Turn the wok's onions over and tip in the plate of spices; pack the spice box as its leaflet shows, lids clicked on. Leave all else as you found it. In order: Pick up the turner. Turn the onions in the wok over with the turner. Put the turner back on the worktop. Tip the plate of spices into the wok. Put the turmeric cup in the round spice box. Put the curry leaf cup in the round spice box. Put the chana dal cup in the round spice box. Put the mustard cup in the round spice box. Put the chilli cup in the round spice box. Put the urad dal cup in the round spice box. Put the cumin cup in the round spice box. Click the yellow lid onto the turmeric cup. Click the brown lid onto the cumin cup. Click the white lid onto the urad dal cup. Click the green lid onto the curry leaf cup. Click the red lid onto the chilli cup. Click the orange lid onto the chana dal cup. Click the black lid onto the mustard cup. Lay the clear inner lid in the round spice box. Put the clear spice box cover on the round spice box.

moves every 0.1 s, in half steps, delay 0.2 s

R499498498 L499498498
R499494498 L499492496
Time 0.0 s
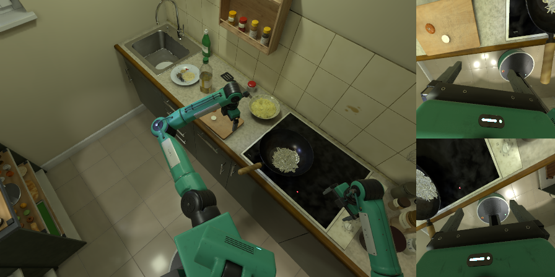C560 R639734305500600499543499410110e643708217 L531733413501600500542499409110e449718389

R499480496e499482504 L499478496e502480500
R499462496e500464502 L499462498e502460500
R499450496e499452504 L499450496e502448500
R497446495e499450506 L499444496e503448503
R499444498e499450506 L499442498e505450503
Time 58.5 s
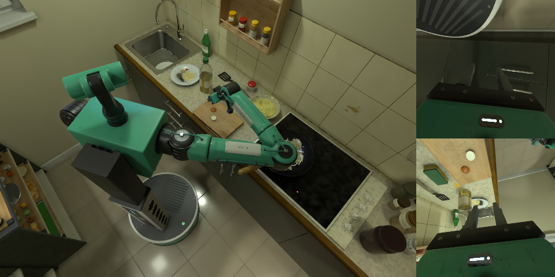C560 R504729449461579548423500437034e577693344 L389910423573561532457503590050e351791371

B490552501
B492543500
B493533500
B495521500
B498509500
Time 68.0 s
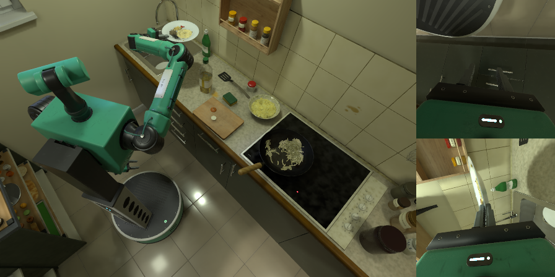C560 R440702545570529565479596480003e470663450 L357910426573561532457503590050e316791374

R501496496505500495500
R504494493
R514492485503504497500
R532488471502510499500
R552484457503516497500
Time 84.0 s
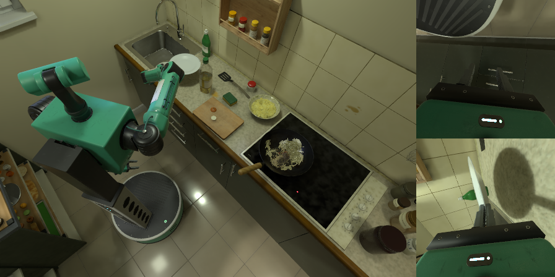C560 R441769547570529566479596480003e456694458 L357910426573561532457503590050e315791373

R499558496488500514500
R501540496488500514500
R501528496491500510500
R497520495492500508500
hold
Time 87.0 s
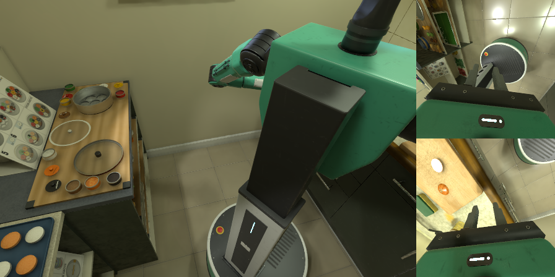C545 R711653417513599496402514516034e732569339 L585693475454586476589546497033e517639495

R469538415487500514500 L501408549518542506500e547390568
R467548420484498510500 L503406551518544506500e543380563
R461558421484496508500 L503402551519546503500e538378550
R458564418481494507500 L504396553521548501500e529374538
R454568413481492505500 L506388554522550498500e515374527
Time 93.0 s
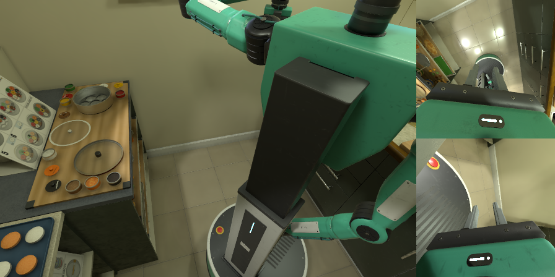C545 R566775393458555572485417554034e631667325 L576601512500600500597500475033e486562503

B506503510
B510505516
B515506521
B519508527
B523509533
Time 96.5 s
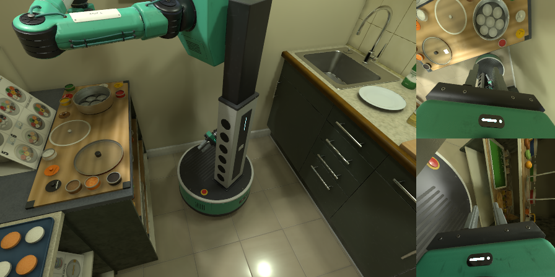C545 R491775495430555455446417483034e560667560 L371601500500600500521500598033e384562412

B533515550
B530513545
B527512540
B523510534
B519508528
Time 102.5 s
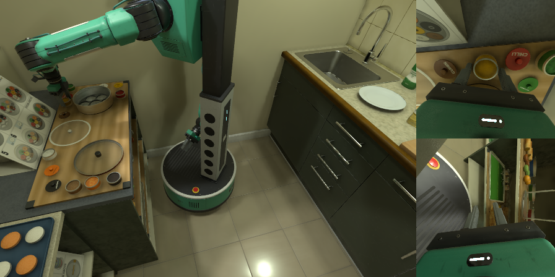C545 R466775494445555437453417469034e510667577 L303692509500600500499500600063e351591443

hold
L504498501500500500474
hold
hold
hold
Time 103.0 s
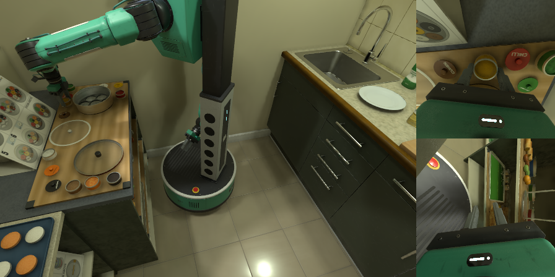C545 R466775494445555437453417469034e510667577 L303692509500600500499500600053e351591444

L502490501
L502476501
L502452499e496474491
L504426499e495460483
L519416501498496501500e498458476
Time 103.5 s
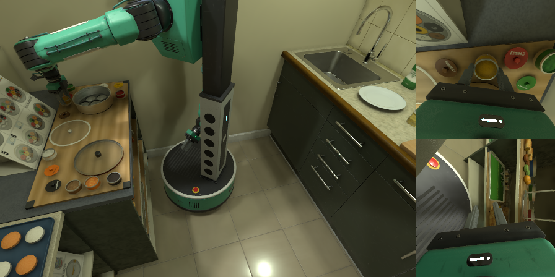C545 R466775494445555437453417469034e510667577 L303689509500600500499500600053e350590443

L545422505498492501500e502462468
L570442506500488500500e505468464
L589470510500484500500e506482469
L600492511500482500500e507494478
L603498512500480500500
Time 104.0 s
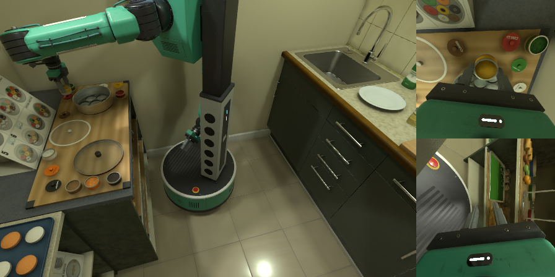C545 R466775494445555437453417469034e510667577 L311672510500600500494500600053e351579435

L600498511500480500500
L598500510500482500500
L577504509502488499500
L545512505501494498500
L517514502499496498500
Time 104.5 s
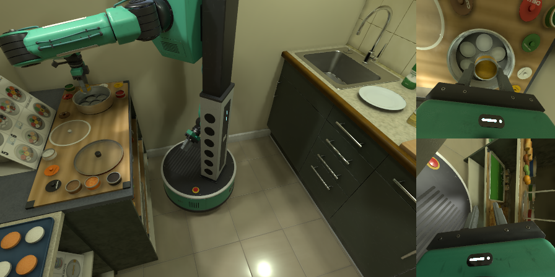C545 R466775494445555437453417469034e510667577 L340671513499600500475500597053e353579429

hold
hold
hold
hold
hold
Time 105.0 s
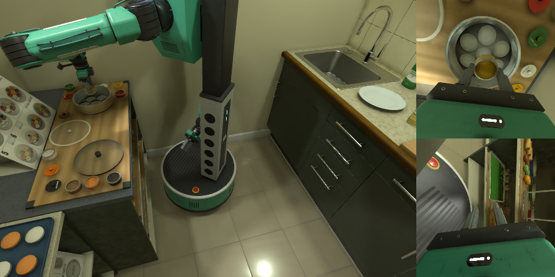C545 R466775494445555437453417469034e510667577 L343673513500600500473500596053e353581429

hold
hold
hold
L505510495e500500500
L507524488e501504498
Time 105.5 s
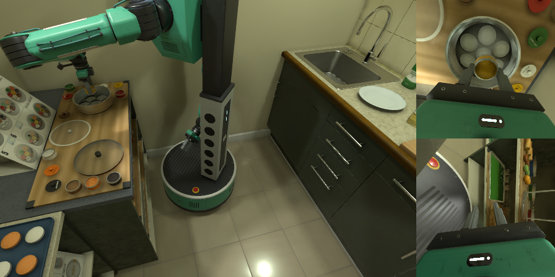C545 R466775494445555437453417469034e510667577 L343673513500600500473500596053e353581429

L506548490e502522506
L503566497e500532515
L502562501e499530519
L502544501
L504528501
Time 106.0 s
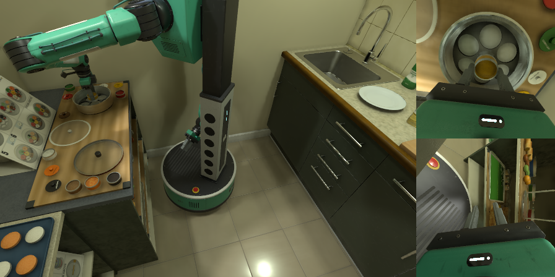C545 R466775494445555437453417469034e510667577 L344683511501600500473500596053e353585431

L502518501
L502508501
hold
hold
L502504501500500500515
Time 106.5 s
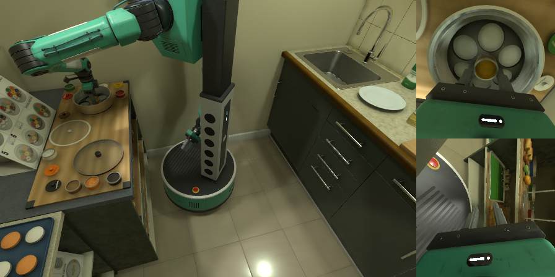C545 R466775494445555437453417469034e510667577 L344691511500600500473500596053e353589433

L502504501500500500506
L502498499
L502480499
L502460501
L499432504501504502500
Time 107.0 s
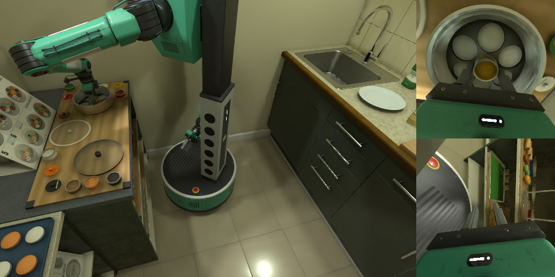C545 R466775494445555437453417469034e510667577 L344692511501600500473500596059e353589433

L493412506500508500500e496454486
L475424517500518500500
L459450532498530501500
L450476538498536499500
L446490539500538500500
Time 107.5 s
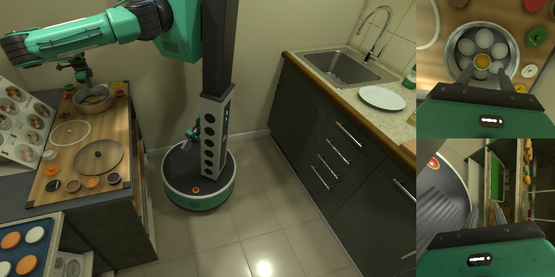C545 R466775494445555437453417469034e510667577 L340674514500600500483499599059e352581430

L448498538500538500500
L450498538500538500500
L450496538500538500500e487496553
L448496538500538500500e489498553
L446496539499538502500
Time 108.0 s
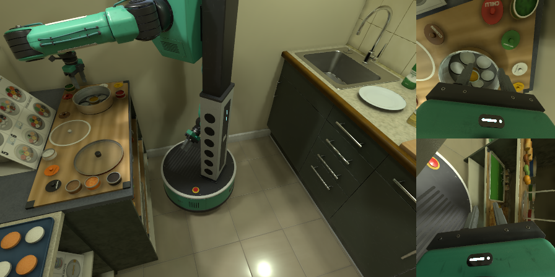C545 R466775494445555437453417469034e510667577 L325672524501600500518500598059e349581441

L448498538499536502500
L448498538500536500500
L448500538500538500500
L447504541500538500500
L441512544501538502500e503518576
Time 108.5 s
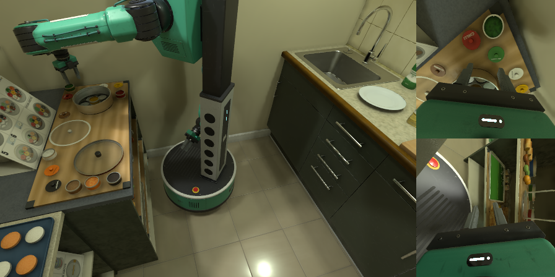C545 R466775494445555437453417469034e510667577 L310672534501600500551500586059e347582456

L437532545501532502500e510532593
L437546545500526500500e521548610
L453544535500518500500
L471530524501512502500
L488514509
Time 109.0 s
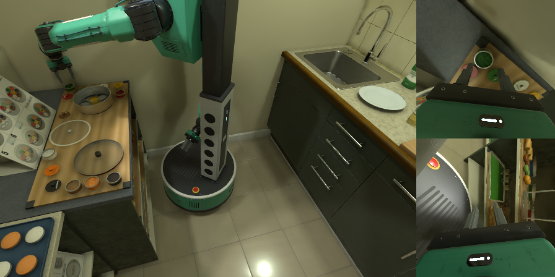C545 R466775494445555437453417469034e510667577 L293680546502600500574499567059e349590478

hold
L501496498
hold
hold
hold
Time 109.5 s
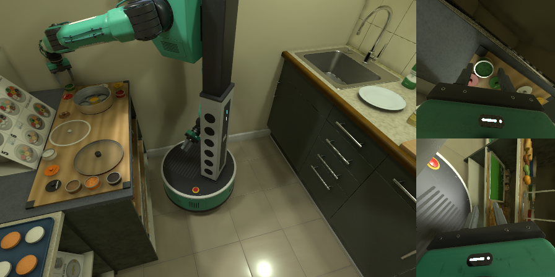C545 R466775494445555437453417469034e510667577 L290683548501600500576499565059e352594487

hold
L503496497
hold
hold
L502498499
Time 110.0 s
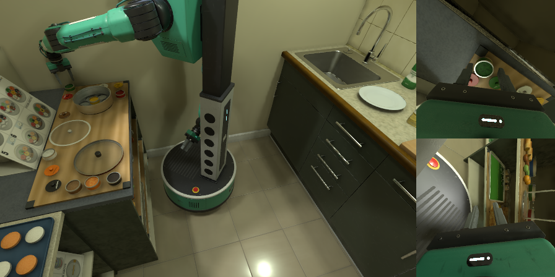C545 R466775494445555437453417469034e510667577 L290683548500600500576500565059e352594487

hold
hold
hold
hold
hold
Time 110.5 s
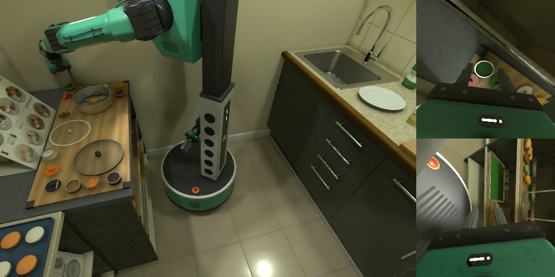C545 R466775494445555437453417469034e510667577 L290683548500600500576500565059e352594487

L505504495500500500505
L508512492
L508524492
L507534494
L505532497
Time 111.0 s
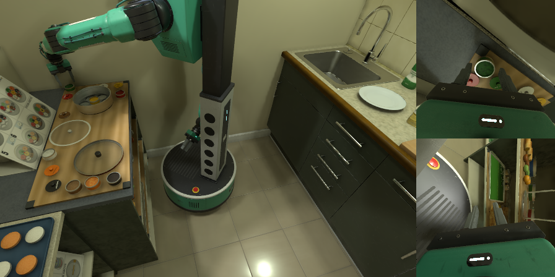C545 R466775494445555437453417469034e510667577 L291685546500600500576499565064e352595486

L504520499
L504510499
hold
hold
hold
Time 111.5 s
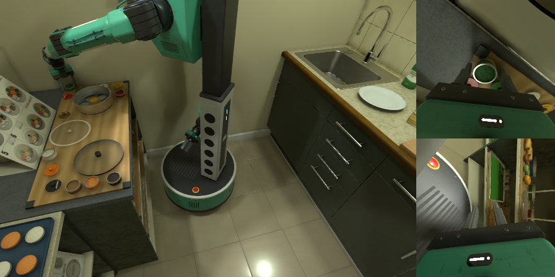C545 R466775494445555437453417469034e510667577 L291692546501600500576499565064e353599488

L502496501500500500474
hold
hold
hold
L503488497
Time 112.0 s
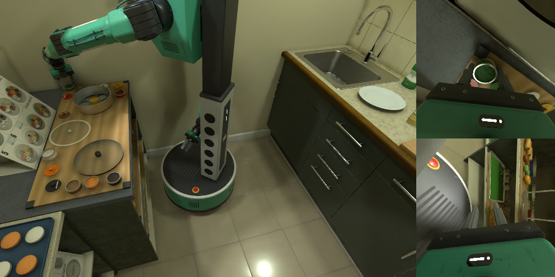C545 R466775494445555437453417469034e510667577 L291692546501600500576499565053e354599488

L503474497
L503448497
L505420497500498500500e477448469
L512412489500490500500
L526424474500478500500
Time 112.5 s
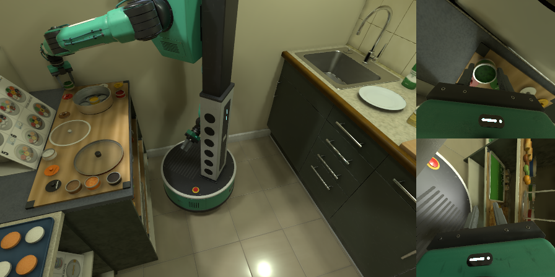C545 R466775494445555437453417469034e510667577 L291685546500600500576500565053e352596484

L537450461500470500500
L540474454500464500500
L542490454500462500500
L542496456500464500500e498484445
L542498456500464500500
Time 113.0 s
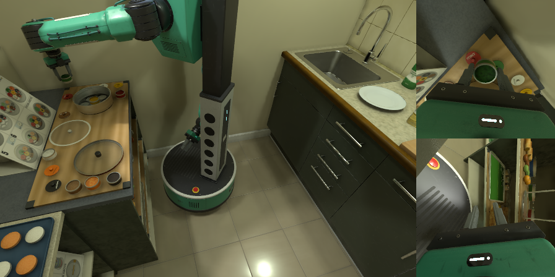C545 R466775494445555437453417469034e510667577 L299671537500600500558500581053e347583466

L542498456499464498500
L542498456499464498500
L542498456500462500500
L543498458500462500500
L543498458500464500500e510490450
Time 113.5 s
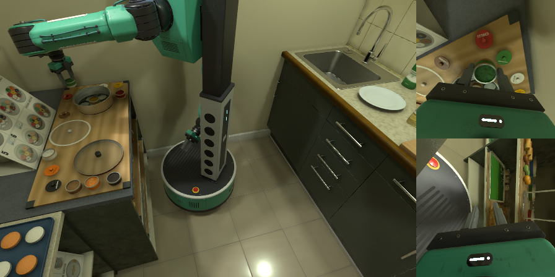C545 R466775494445555437453417469034e509667577 L310670525500600500527500596053e347580450

L542498456500464500500e510490452
L540496456500464500500e512490451
L540496456500464500500
L543498458500464500500
L536504466500470500500
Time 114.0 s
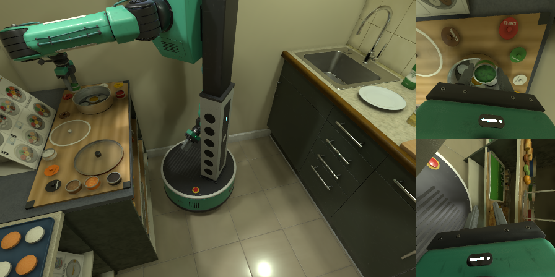C545 R466775494445555437453417469034e510667577 L320670513500600500493500600053e350578436

L523512477500480500500
L512514491
hold
L502500501500500500500
hold
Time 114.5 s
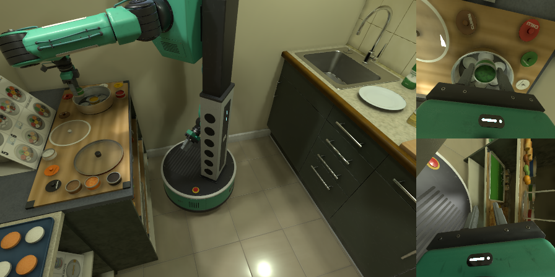C545 R466775494445555437453417469034e510667577 L327673507500600500474500596053e353579427

hold
hold
hold
hold
hold
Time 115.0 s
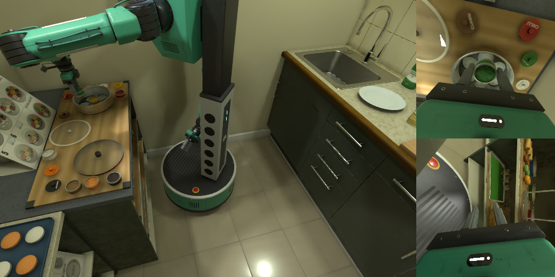C545 R466775494445555437453417469034e510667577 L326673507500600500474500596053e353579427

L502510501
L501528504
L501552504
L501564504e496528524
L502558501
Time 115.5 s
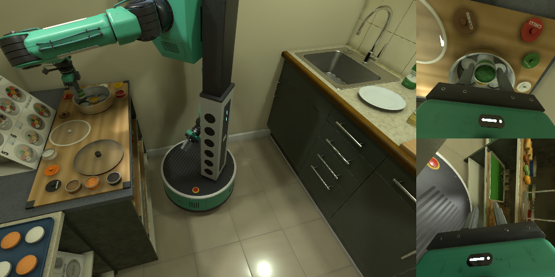C545 R466775494445555437453417469034e510667577 L326678507500600500474500596053e353580428

L502540501
L504526499
L504518499
L502510501
hold
